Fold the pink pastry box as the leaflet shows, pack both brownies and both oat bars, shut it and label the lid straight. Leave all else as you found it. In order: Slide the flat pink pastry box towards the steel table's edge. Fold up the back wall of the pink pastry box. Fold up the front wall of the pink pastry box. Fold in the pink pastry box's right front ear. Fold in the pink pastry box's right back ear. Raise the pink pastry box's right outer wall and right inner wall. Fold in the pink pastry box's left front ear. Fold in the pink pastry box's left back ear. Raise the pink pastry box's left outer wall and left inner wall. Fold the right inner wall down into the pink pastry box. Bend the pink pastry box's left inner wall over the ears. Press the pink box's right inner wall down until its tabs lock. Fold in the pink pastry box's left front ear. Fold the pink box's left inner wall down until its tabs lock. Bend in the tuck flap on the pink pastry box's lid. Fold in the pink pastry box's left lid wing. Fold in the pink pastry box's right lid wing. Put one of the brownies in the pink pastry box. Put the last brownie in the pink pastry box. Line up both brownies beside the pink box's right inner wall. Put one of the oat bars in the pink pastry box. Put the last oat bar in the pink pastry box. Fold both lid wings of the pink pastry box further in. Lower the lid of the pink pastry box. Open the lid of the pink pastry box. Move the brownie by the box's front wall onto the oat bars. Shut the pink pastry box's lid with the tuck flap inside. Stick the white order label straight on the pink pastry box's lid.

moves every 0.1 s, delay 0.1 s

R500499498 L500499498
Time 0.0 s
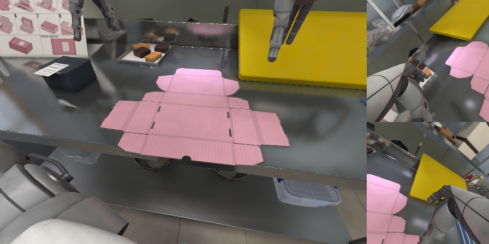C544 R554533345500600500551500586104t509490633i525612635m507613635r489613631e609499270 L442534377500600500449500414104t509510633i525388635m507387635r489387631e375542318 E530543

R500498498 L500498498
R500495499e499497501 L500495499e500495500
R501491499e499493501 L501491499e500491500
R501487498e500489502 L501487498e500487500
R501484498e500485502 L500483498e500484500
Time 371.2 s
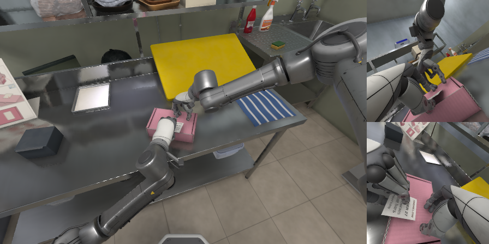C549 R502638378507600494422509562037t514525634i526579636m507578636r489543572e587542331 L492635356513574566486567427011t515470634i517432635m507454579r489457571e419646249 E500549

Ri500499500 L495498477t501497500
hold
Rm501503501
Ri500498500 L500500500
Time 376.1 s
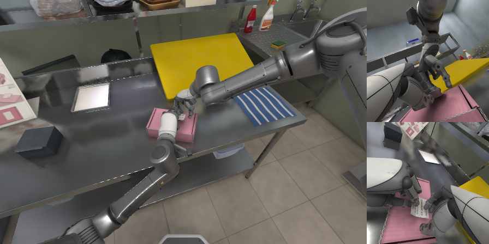C549 R504636378508599494423511562036t514525634i526577636m507577635r489543572e587538330 L495635370513565574503575434000t517460633i519448634m507452568r489453560e428646258 E500549

R498509496 Lt501488496
R500509497i500501500 Lt501488496
R501510498 Lt501488496
R501510498 Lt501489496
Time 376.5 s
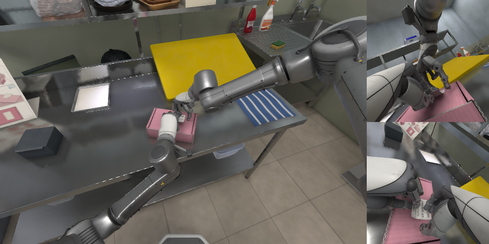C549 R503639378508600494423509562034t514525634i525575635m507576635r489543572e587541330 L495637369512568572502572431000t517460633i519448634m507452568r489453560e428646258 E500549

Ri501503501m500502501 Lt501489496
Ri501504501 Lt501489496
Ri501505501m500504502 Lt501489496
Ri501506501 L500499500t500492498i501508497
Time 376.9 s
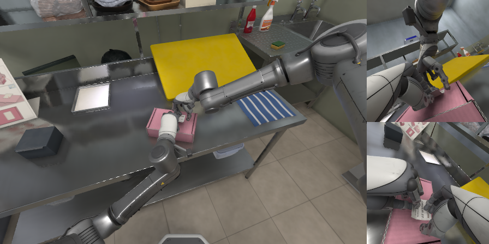C549 R502639378507600495422508562033t514525634i525573634m507574634r489543572e588542331 L495637370512568572502572431000t517460633i519448634m507452568r489453560e428646259 E500549

Ri501507502m500505502 L500498501t500498499i500502499
Rm500505503 L500497501t500501500i500499500
Ri502508502m500506503 L500497502
L500497502t500501500i500499500
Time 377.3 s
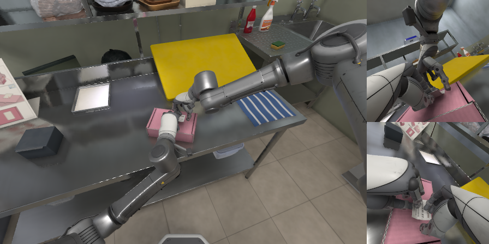C549 R502639378507600495422508562033t514525634i525574635m507575634r489543572e588542331 L495636370512568572502572431000t517461634i519447634m507452568r489453560e428646260 E500549

Ri502509502m500506503 L500497502i500499500
Rm500507503 L500497502t500503500i500496500
Ri502510502 L500497502t499508500i499489500m500501504r500502504
Rm500507503 Lt498514500i498484501r500501505
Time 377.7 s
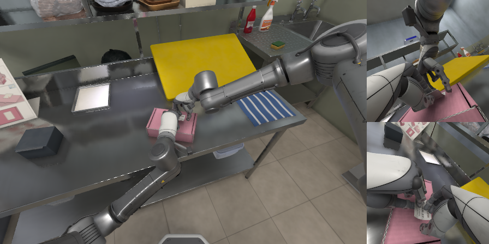C549 R502639378507600495422508562034t514525634i525574635m507575635r489543572e588542331 L495635371512568572502572431000t516462634i519446634m507452568r489453560e429646260 E500549

Ri502510502m500508503 L499498499t498515500i498486501m500501507r500501506
Ri502511502 L499499497t498512500i498491501r500501506
L498498494i499496500r500501505
Ri502512502 L498498493m499500502r500501504
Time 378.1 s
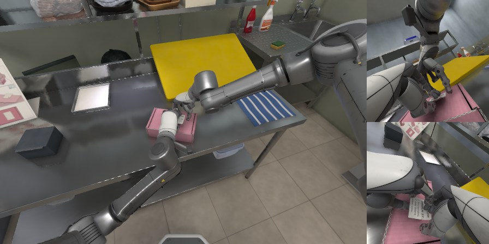C549 R502639378507600495422508562034t514525634i525574635m507575635r489543572e588542331 L495635371512568572502572431020t514477634i516428635m507453576r489455568e428646260 E500549

Rm500509504 Lm499500502r500501502
Ri502513502 Lt500503500m500500502
Rm500510504 Lt500502500m500500502
Ri502513502 L499498496499500500500t500501500m500500502
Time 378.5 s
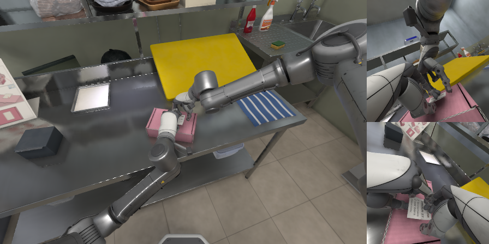C549 R502639378507600495422508562034t514525634i525575635m507575635r489543572e588542331 L495635370512568572503573431022t514478634i516427635m507453578r489456571e428646259 E500549

R501510498i502513502 Lm500500502
Ri502513502 Lt501496500
Lt501494500
Rm500509503 Lt501494500
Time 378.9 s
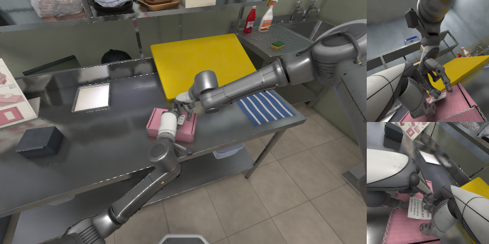C549 R503638378507600496422508563035t514525634i525576636m507576635r489543572e588542331 L495634370512568572503572431022t514478634i516427635m507453580r489456571e428646260 E500549

Lt501496500
Ri503513501
Rm500510503
Lt500499500
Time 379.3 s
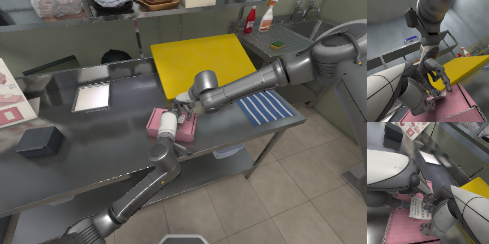C549 R503638378507600495422508562035t514525634i525576636m507576635r489543572e588542331 L495634370512568572502572431016t515472634i516427635m507453580r489456571e428646260 E500549

L499500499
L498500497
L498501496
L498501495
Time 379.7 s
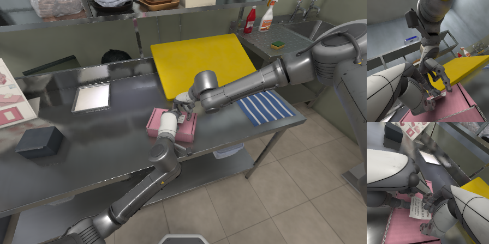C549 R503638378507600495422508562036t514525634i526577636m507576635r489543572e588542331 L494634369512568572502572431015t515472634i516427635m507453580r489456571e428646259 E500549

Ri502512501 L499500495
L498500494
L498500493
L497499492
